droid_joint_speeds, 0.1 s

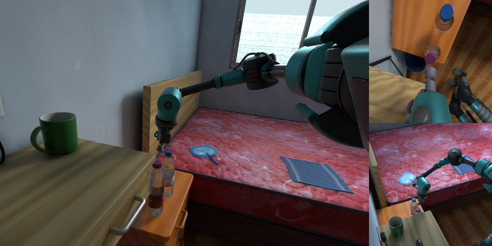R joints 111 74 -105 82 -97 59 72, 453 -427 752, 17 -10 -98, -86 -49 -10, 40. Torso joints 367. Camera 238 150 1074, 22 -92 -33, -96 -26 9

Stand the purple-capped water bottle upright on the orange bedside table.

[0.16, 0.38, 0.06, 0.86, -0.82, -0.01, 0.74, 0.00, 0.000]
